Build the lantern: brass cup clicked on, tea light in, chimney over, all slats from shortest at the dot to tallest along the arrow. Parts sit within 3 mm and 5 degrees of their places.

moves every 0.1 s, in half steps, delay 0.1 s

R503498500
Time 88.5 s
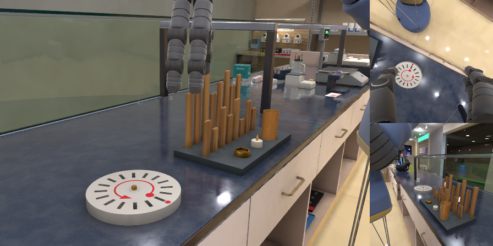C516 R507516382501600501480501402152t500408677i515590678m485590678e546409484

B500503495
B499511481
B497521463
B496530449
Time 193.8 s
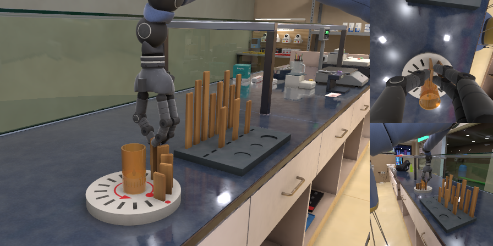C516 R484568453504600493582493443003t500487676i515512678m485512678e554443531

R501500498
hold
Rt500508497i500494498m500493497
Rt500503499i500498499m500497499
Rt500499500i500501500m500501500
Rt500498500i500502500m500502500
Rt500497500i500503500m500503500
Rt500497500i500503500m500504500
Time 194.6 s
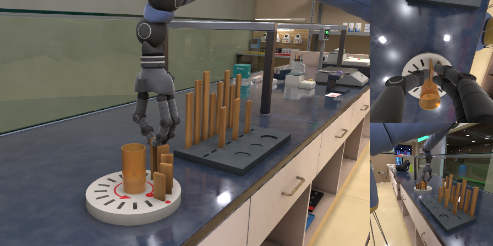C516 R484568453504600493582493443007t500485677i515514678m485514678e554444531

Rt500497500i500503500m500503500
hold
R502494497i500501500
R502484497
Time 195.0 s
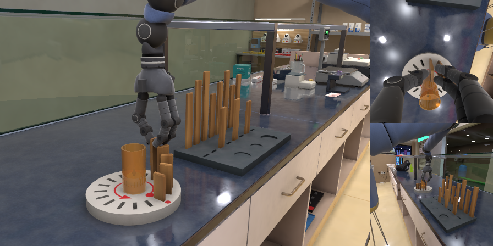C516 R484568453504600493582493443013t500482677i515517678m485517678e554444531

R501470498t500496500i500504500m500504500
R507456507
R519450518t500496500m500504500e526468516
R540458540e541470539
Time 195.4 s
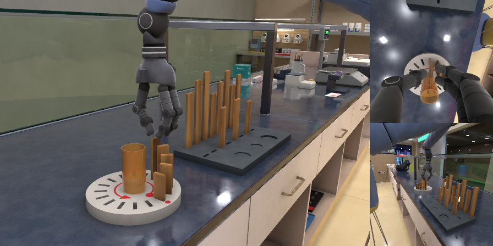C516 R485561454503600493582493443019t500478677i515520678m485520678e556440532

R559470563e554480562
R569480575e561488574
R570484578e565488575
R571488576e567492571
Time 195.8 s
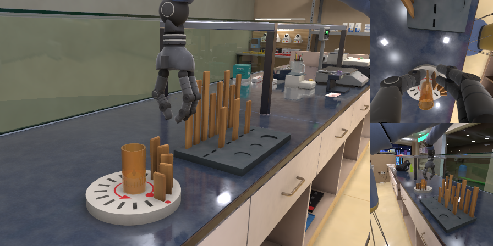C516 R498555469503600493582494443022t500477677i515521678m485521678e569434545

R571488576e570494568
R573486578502500497500e573494566
R573486578e576494563
R572488579e580496561
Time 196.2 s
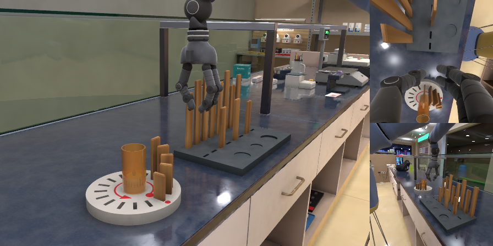C516 R514553487503600494582494443022t500477677i515521678m485522678e586432561

R572488579504500498500e582496557
R572490579e583500553
R567488579e587502551
R566490583503502500500e589504547
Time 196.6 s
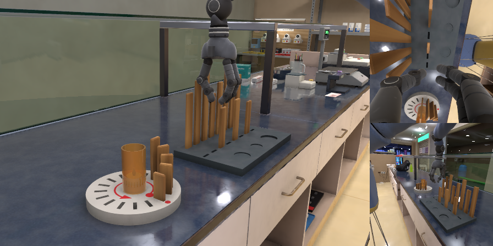C516 R530551505503600495582494443022t500477677i515521678m485522678e605431574

R565490585e590508546
R564492583504500498500e590512543
R560492586e587516539
R560496588e591518537
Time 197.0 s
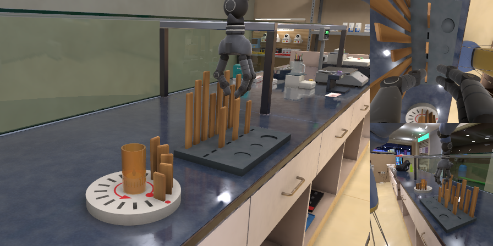C516 R545549524503600496581495442022t500477677i515521678m485522678e627432585

R557498589e591522534
R557506589e586530533
R551512587e579534531
R541520575e562534524
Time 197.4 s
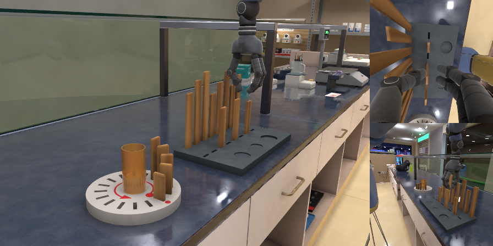C516 R558550545504600496581495442022t500477677i515521678m485522678e648437593

R530526558
R517524531
R508520510
R500510500
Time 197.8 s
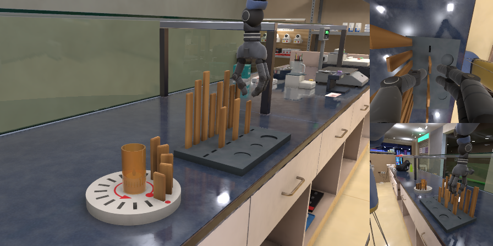C516 R564557556504600496581494442022t500477677i515521678m485522678e658444597

R500500497
hold
hold
hold
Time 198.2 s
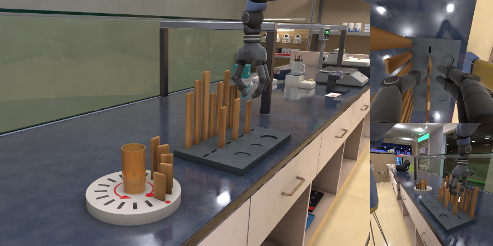C516 R564557556504600497581495442022t500477677i515521678m485522678e658444597

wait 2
R498510496t500501500i500499500m500499500
R498522496t500503500i500497500m500497500
R498528496t500503499i500497499m500497499
R499530494t500503500i500498500m500497500
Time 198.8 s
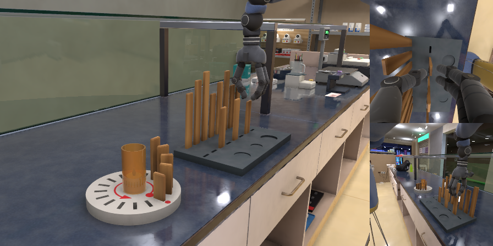C516 R563560556504600497581495442020t500478677i515521678m485521678e657445597

R501522496502502501500t500503499i500498499m500497499e495510504
R501512498t500499500i500501500m500499500
Rt500500501i500499500
Rt500499501
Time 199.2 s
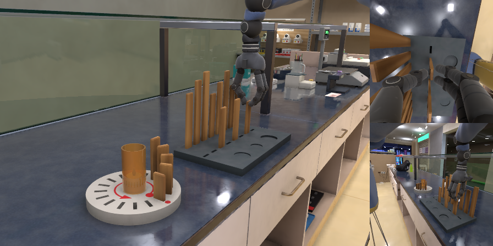C516 R563565556504600497581495441014t500481676i515518677m485518678e655447598

Rt500503500i500497500m500496500
R501498496t500506500i500496500
Ri500496500m500495500
Rt500505500i500496500m500495500
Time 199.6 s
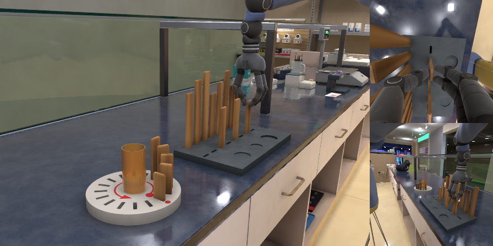C516 R563565556504600497581495441009t500484677i515516678m485515678e655447598

Rt500505500i500496500m500495500
Rt500500499i500496500m500501500
Rt500503499i500499500m500498499
Rt500508496i500496498m500494497
Rt500513495i500494497m500490496
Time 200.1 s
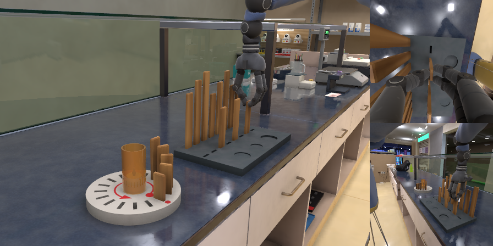C516 R563565555504600497581495441006t500485677i515513678m485514678e655447598

Ri500492496
R501494498
R501486498
R501476496
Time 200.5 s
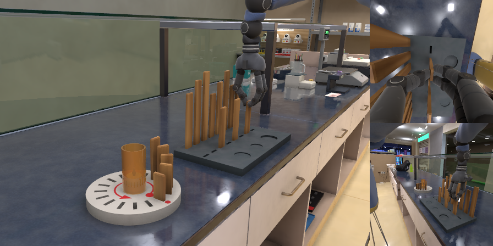C516 R563565556504600497581495441003t500487676i515513678m485513678e655447598

R501460496
R500448490500498500500
R497452469e496474488
R493464447501496498500
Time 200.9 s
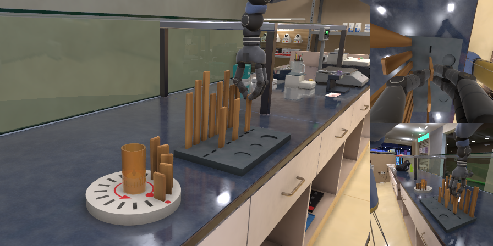C516 R563558555503600497581495442003t500487676i515513677m485513678e657445597

R488472423501494498500
R480476406498492499500e446472479
R468482399498490499500e431470474
R457488401500490500500e419474470
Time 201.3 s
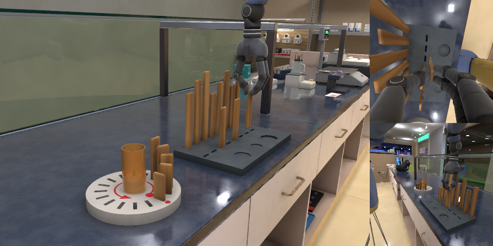C516 R560551540504600498584495445003t500487676i515513677m485513678e648437593

R447494405500492500500e411480470
R440494407497492500500e410482464
R438496410497492500500e410486461
R436498414499492502500e410492457
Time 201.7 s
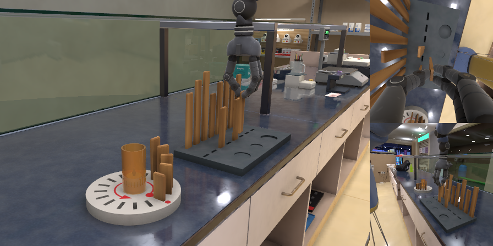C516 R547550517505600498588495452003t500487676i515513677m485513678e621429581

R431498418499492502500e410494454
R426498421497490500500e412496451
R421496425499490502500e415498448
R420500429499492502500e417504444
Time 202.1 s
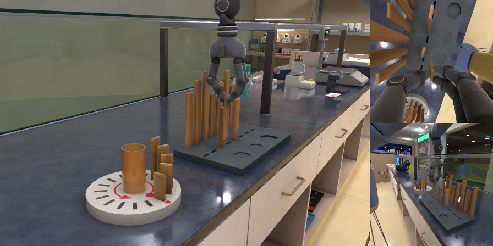C516 R533550501505600498590494458003t500487676i515513677m485513678e605427572

R418498433499492502500e421504442
R417496434499490502500e423504439
R418498433500490503500e424506437
R417500434500492503500e428508435
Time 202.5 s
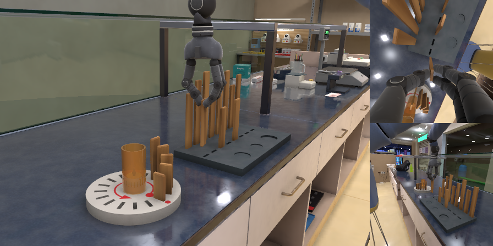C516 R514550486506600498593494464003t500487676i515513677m485513678e586426557

R415500433500492503500e432508430
R417500434499492502500e433512429
R419500434499492502500e437514427
R424502435500492503500
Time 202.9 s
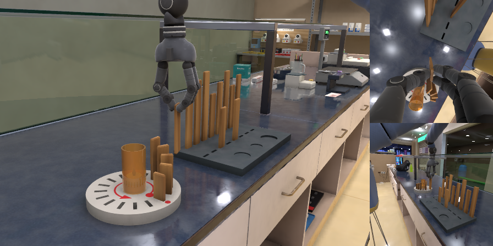C516 R495550472506600498595494470003t500487676i515513677m485513678e570428541

R434506437500492503500
R447508443500492503500
R465518459
R481526472500498503500
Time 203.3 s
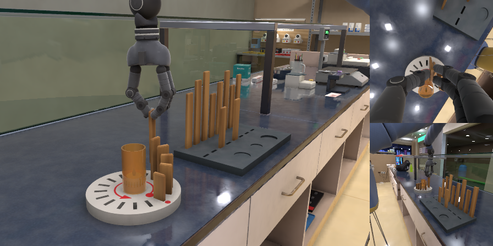C516 R480552458506600499597494476003t500487676i515513677m485513678e558431525

R492524487
R499516494
hold
R502500497
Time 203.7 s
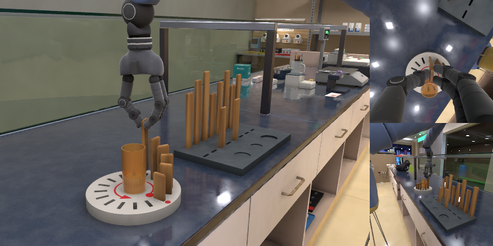C516 R477557455505600499597495477003t500487676i515513677m485513678e554434522

hold
R501498498
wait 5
R500500497
R498504496
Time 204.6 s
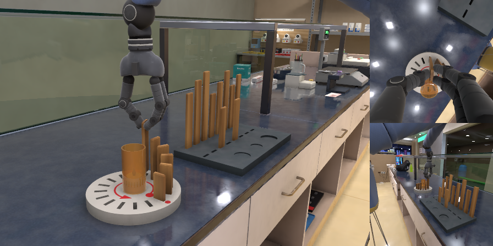C516 R477558455505600499597495477003t500487676i515513677m485513678e554434522

R498508496
R501508496
R502506497
R502506497
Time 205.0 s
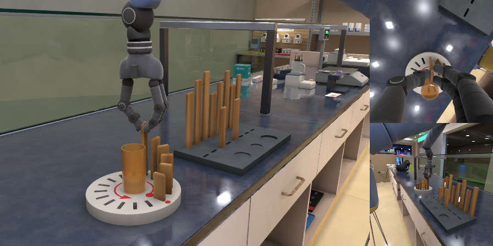C516 R477560455505600499597495477003t500487676i515513677m485513678e554436522

R501508498
R500508500498500499500
R500508500
R500508500498500499500
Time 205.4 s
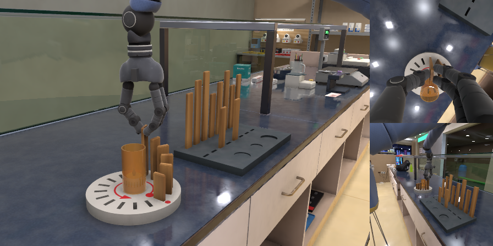C516 R477562455505600498597495477003t500487676i515513677m485513678e553437522

R500508500497500500500e497508505
R500508500497500500500
R502506501498500499500
R500506500
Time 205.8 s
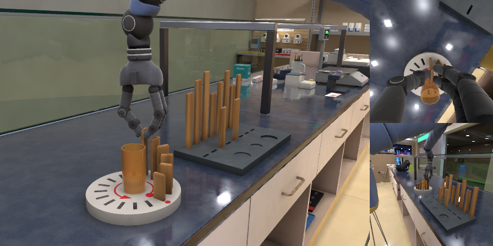C516 R476564455505600496597494477003t500487676i515513677m485513678e553438524

hold
R501500496
R502498497
hold
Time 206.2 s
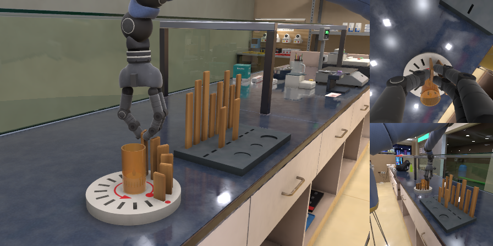C516 R476565455506600496597493477003t500487676i515513677m485513678e552439524

hold
Rt500506497i500495498m500494498
Rt500501500i500499500m500499500
Rt500499500i500501500m500501500
Rt500498500i500503500m500503500
Rt500497500i500504500m500504500
hold
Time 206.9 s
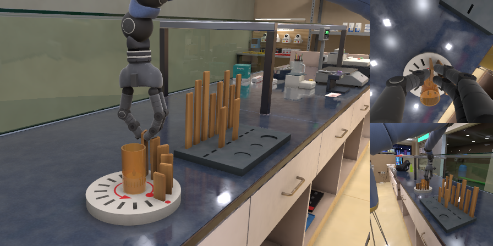C516 R477565456506600496597494477007t500485677i515515678m485514678e553439524

Rt500497500i500501500
hold
R500494497
R500480497
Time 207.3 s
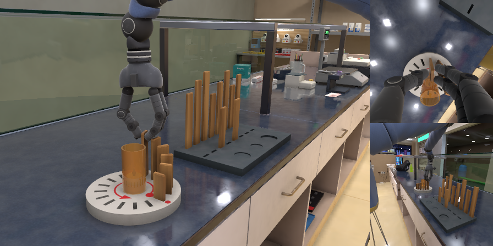C516 R477565456506600496597494477012t500482677i515517678m485517678e553439524

R504464501t500495500i500504500m500504500
R513454509500502500500
R528456522500506500500i500504500
R550468544500510500500
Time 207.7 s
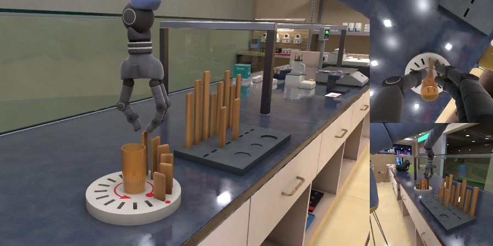C516 R478559457506600496597494477019t500478677i515519678m485520678e555436525

R569480562500512500500e554484572
R579486572501512498500
R581486573501514498500
R579488572501514498500
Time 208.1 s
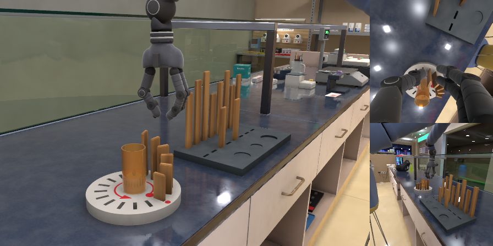C516 R491554470504600496595494468022t500477677i515521678m485521678e568431541

R578488574501514498500e569494572
R579488572502516497500e572490568
R579488572504514498500e575494564
R578490574503514500500e579500565
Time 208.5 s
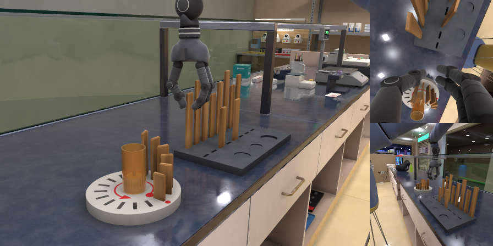C516 R509551487504600496590495458022t500477677i515521678m485521678e584429558

R577490575501514498500e583502563
R574492576501514498500e584508561
R566500573502514497500e577512554
R552508565502512497500e563516546
